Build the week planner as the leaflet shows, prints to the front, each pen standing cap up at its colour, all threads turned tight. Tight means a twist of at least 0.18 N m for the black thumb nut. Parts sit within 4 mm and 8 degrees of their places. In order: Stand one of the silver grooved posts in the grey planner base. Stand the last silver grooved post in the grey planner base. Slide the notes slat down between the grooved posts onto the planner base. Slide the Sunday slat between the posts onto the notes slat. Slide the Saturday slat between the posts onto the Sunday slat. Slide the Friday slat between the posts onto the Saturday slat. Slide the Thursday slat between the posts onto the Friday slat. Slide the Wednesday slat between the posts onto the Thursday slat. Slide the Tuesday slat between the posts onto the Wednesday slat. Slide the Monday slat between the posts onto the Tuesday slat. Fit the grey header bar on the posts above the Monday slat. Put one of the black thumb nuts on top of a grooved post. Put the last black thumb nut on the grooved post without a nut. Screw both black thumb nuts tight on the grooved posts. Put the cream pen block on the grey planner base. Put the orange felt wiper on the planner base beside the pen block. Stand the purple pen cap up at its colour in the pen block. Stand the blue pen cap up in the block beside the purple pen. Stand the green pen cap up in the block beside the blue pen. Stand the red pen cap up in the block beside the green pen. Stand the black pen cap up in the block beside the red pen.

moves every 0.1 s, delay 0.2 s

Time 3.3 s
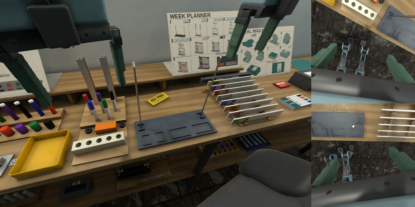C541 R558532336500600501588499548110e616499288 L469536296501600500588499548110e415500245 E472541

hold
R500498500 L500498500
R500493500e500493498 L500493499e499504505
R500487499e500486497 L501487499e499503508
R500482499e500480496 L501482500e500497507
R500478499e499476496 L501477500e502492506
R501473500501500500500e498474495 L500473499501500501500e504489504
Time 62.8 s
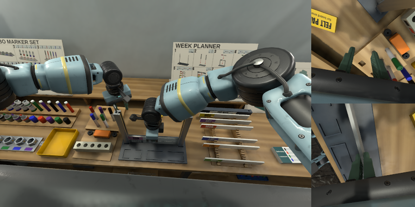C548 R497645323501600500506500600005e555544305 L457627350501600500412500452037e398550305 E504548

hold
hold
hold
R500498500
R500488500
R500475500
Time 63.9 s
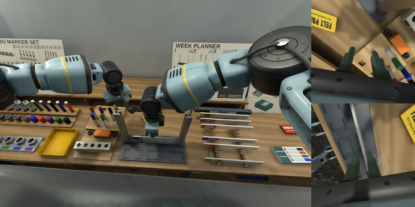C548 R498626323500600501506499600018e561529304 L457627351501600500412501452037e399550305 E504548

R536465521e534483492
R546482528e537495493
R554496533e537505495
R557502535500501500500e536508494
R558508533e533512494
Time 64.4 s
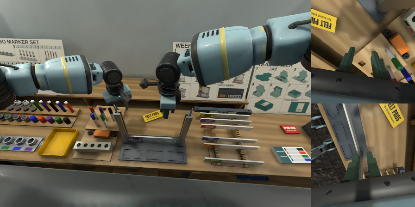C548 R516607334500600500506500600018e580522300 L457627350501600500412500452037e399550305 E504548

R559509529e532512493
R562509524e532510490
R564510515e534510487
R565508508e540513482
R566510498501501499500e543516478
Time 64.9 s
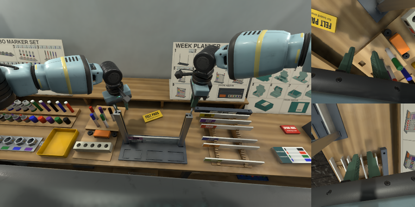C548 R549610349500600500507500600018e598528295 L457627350501600500412500452037e399550305 E504548

R564512492e541512475
R555515490e533512477
R545525489e527521481
R530533493500500500500
R517537496
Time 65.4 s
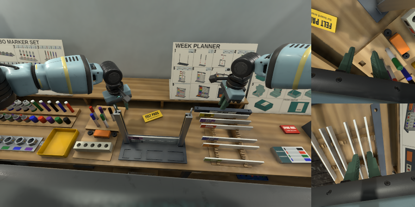C548 R582618347500600501508499600018e618537283 L457627351501600500412500452037e398550305 E504548

R507530498
R502519500
R500509500
hold
hold
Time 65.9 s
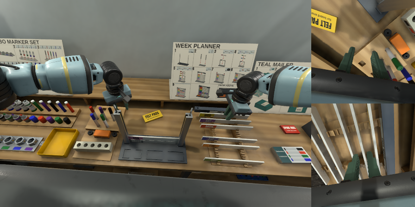C548 R589633345500600500508500600018e619545283 L457627351501600500412500452037e399550305 E504548

R502505500
R504510500
R503515500
R501516500
R500515500
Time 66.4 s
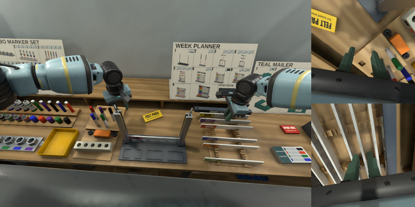C548 R590636345500600500508500600018e619547283 L457627351501600500412500452037e399550305 E504548

R500511500
R499506500
hold
hold
R500500500500500500482
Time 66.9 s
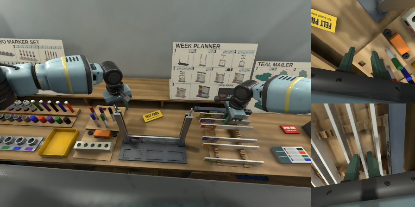C548 R590642345500600500508500600018e618550284 L457627351501600500412500452037e399550305 E504548

hold
hold
hold
hold
hold
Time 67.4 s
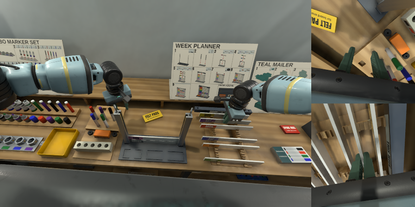C548 R590642345500600500508500600005e618550284 L457627351501600500412500452037e399550305 E504548

R500490500e501491500
R499479501
R492470502
R482466504
R467466507
R454468510e478483517
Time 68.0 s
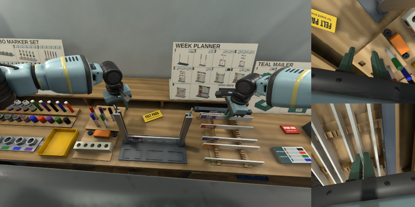C548 R586630346500600501508499600005e618543284 L457627350501600500412500452037e398550305 E504548

R445468508e472481520
R443468504e471482518
R443468499e471483516
R443466495e471481513
R444467490e472481511
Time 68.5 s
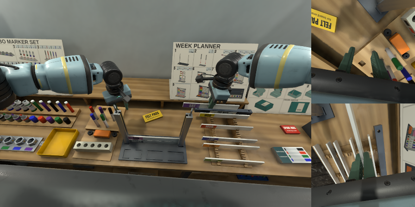C548 R558612349500600501508499600005e604533293 L457627351501600500412500452037e399550305 E504548

R444467486500499500500e472480509
R445468480e472480507
R447467476e472479505 L500499500
R449468473e472479503
R450470471499499501500e471481502
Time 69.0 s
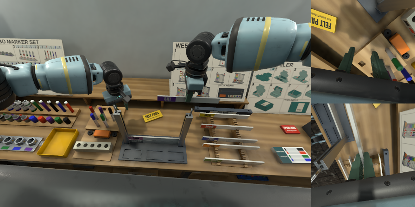C548 R528594340501600501507499600005e589522297 L457626350501600500412501452037e398550305 E504548

R451469472e469480500
R453471473e468481499
R461480477
R471491483
R483505490
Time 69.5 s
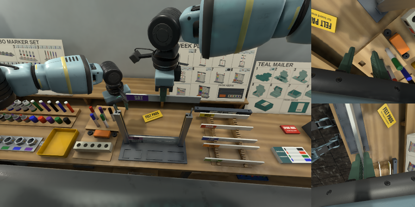C548 R502579325500600500506499600005e572512297 L457627350501600500412500452037e399550305 E504548

R492515495
R497517498
R500513500
R500512500
R500512500
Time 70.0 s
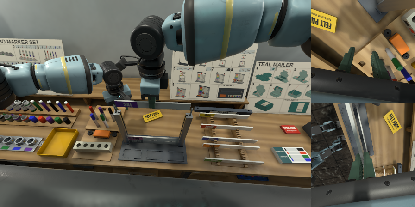C548 R497585322500600500506500600005e568515299 L457627350501600500412500452037e398550305 E504548

R500512500e498502501
R501510500
R500506500
hold
R500500500
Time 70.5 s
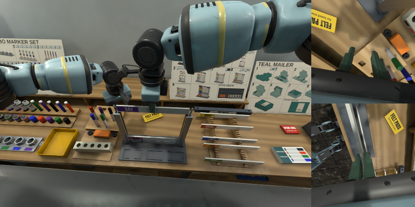C548 R497590322500600500506500600005e568517300 L457627350501600500412500452037e398550305 E504548

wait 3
R500500500
R500502500500500499500
R500504500
R500505500
R500505500
R500505500
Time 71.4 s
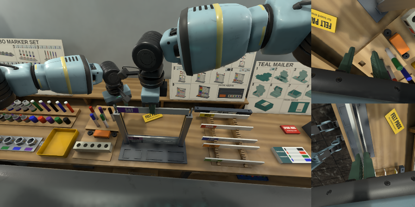C548 R497591322501600500506500600005e567517300 L457627350501600500412500452037e398550305 E504548

R500504500
R500503500
hold
hold
hold
